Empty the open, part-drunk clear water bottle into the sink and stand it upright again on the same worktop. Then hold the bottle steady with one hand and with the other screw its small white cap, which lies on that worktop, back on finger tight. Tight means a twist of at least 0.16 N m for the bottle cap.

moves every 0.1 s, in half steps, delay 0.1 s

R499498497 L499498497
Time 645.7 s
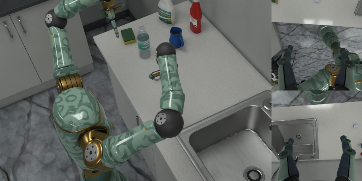C550 R501749464500600500458500591083t500451596i500549597e498717401 L450728526500600500542500409083t500550596i500451597e395716529

L500502500498494499500
L505508504494484500500e509512510
L510516512486468497500e514524518
L515522523478452496500e514536525
L516528530475442497500e513544527
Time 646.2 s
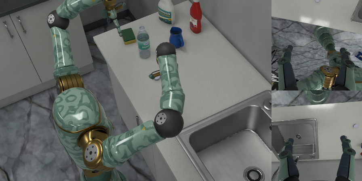C550 R501749464500600500458500591083t500451596i500549597e498717402 L452731528502600492557492418083t500550596i500451597e396718531

L518532532473436498500e509540523
R498500495 L518534531470434499500
L516534530467434502500
L516534530466436506500
L516532530465436508500
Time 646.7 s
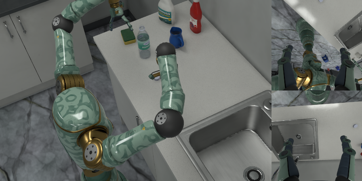C550 R501749464500600500458500591083t500451596i500549597e499717401 L458740537514594469592477470083t500550596i500451597e397728537

L514532531464438510500
L512534530463440514500
L510534530461442517500
L510534530459442517500
L508534529459444518500
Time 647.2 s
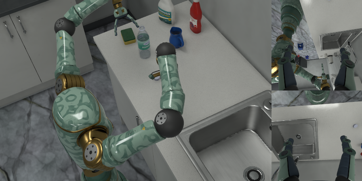C550 R501749464500600500458500591083t500451596i500549597e498717401 L462749546526582449594490532083t500550596i500451597e398735539

L506534528455446521500
L506534528455448523500
L505534527455452523500
L503534527452454525500e519524507
L503534527450454526500e519530507
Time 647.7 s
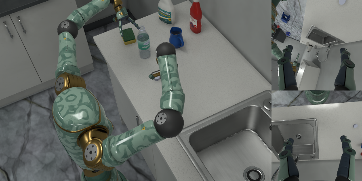C550 R501749464500600500458500591083t500451596i500549597e498717401 L464759554541563434566530569083t500550596i500451597e399740541

L501536526449456528500
L499536525449458528500
L497534525449460528500
L496534526446460529500
L496534526444462528500
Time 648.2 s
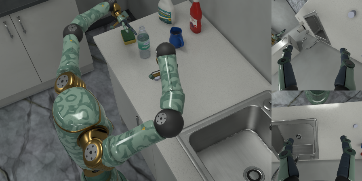C550 R501749464500600500458500591083t500451596i500549597e498717401 L464769563556541427524576561083t500550596i500451597e403747542

L495534524444464528500
L491534522444464528500
L491534522442464527500
L490534522442466527500
L490534522442466527500
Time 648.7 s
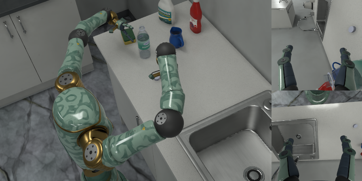C550 R501749464500600500458500591083t500450596i500549597e498717401 L463778571572519434487598514083t500550596i500451597e407754542

L488534521441466527500
L486534520441468527500
L484534520439468524500
L484534520439468524500
L483532521438470521500
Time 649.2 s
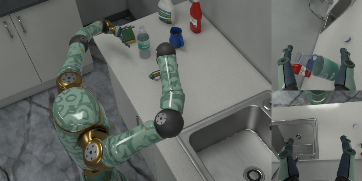C550 R501749464500600500458500591083t500450596i500549597e498717401 L460788578587506452469583453083t500550596i500451597e406762542

L482532519437470519500
L482534519437470519500
L480534520436470516500
L478532519437472514500
L478530517440474511500
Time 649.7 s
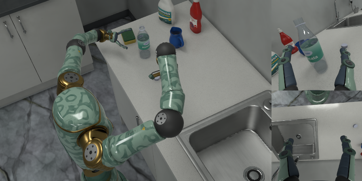C550 R501749464500600500458500591083t500451596i500549597e498717401 L456798585597500477478535409083t500550596i500451597e401767541

L484524513450478507500
L488516508464484505500
L492506503480492503500
hold
L500498496
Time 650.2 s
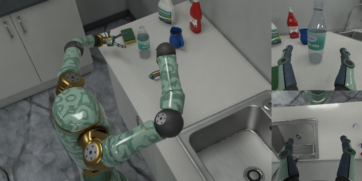C550 R501749464500600500458500591083t500450596i500549597e499717401 L452803589600500491491500400083t500550596i500451597e399769540

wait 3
L498496495
L497494492
L499494491
hold
L500496496
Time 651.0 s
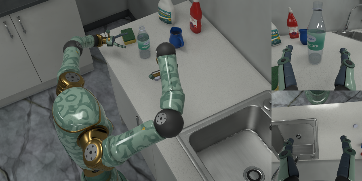C550 R501749464500600500458500591083t500451596i500549597e499717401 L452803588600500491491500400083t500550596i500451597e398768540

hold
hold
L508500497500498500500
L521504495
L541510494
L560514495
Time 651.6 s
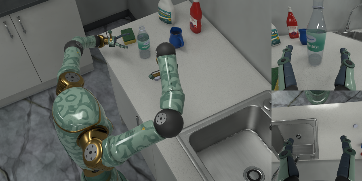C550 R501749464500600500458500591083t500450596i500549597e499717401 L454804588600500492492500400083t500550596i500451597e399768540

L569512494
L567508493
L559502492
L546498492
L531496491
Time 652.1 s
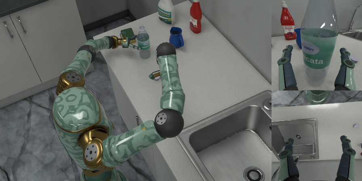C550 R501749464500600500458500591083t500451596i500549597e498717401 L473807588600500492492500400083t500550596i500451597e412775539

L518498492
L508496495
hold
hold
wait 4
L496496494
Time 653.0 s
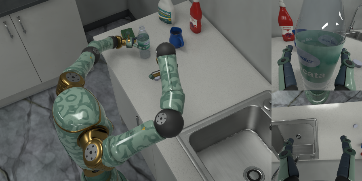C550 R501749464500600500458500591083t500451596i500549597e498717401 L477807587600500492492500400083t500550596i500451597e416777538

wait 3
Lt500495500i500505500
hold
Lt500495500i500505500
Lt500496500i500504500
Lt500496500i500504500
Li500504500
Lt500497500i500504500
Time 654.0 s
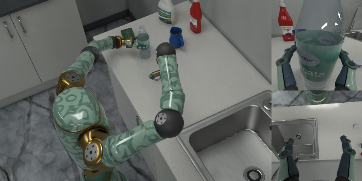C550 R501749464500600500458500591083t500451596i500549597e498717401 L476807587600500492492500400071t500541597i500459597e416776538

Li500504500
Lt500497500i500504500
Lt500501500i500504500
Lt500503500i500504500
Li500504500
Li500504500
Li500505500
hold
Li500505500
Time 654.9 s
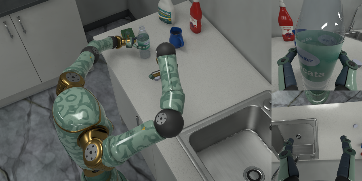C550 R501749464500600500458500591083t500450596i500549597e498717401 L476807587600500492492500400063t500542597i500468597e416776538

Li500505500
Li500505500
Li500505500
Lt500492500i500506499
Lt500483500i500517496
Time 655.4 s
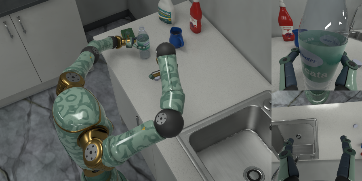C550 R501749464500600500458500591083t500451596i500549597e498717401 L476807587600500492492500400059t500542597i500473597e416776538

Lt500476499i500526492
Li500529490
Lt500479498i500531489
L501496492
L508490484
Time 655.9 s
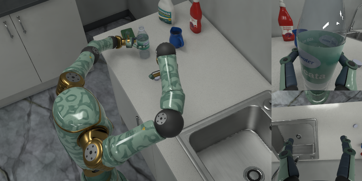C550 R501749464500600500458500591083t500451596i500549597e498717401 L476807587600500492492500400049t500535596i500475597e416776538

L516482474e479458516
L528474461
L537468448
L547468439502500501500
L554474431506500500500
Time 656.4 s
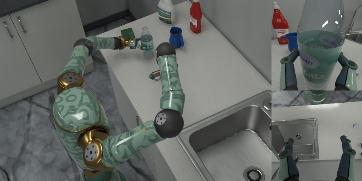C550 R501749464500600500458500591083t500450596i500549597e498717401 L483803580600500492492500400047t500534596i500476597e409766541

L562482423511500500500
L566488418515502499500
L569494415518502498500
L570498413518500498500e537508497
L571498414518500498500
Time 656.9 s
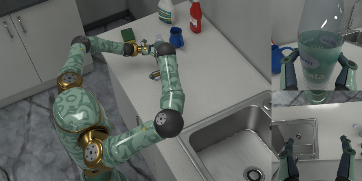C550 R501749464500600500458500591083t500450596i500549597e498717401 L500799560600500492492511401047t500534596i500476597e408764542

L571498414520500499500
L570498413520500499500
L570498413520500499500
L570498411520500497500e566526478
L570498411522500498500
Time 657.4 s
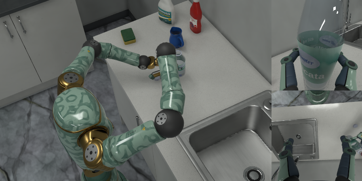C550 R501749464500600500458500591083t500450596i500549597e498717401 L518799540600500492492526404047t500534596i500476597e420769539

L570496413524500499500
L570498413527500497500
L570498413527500497500e579508455
L570496413527498497500e582500448
L568496412527498497500e580500441
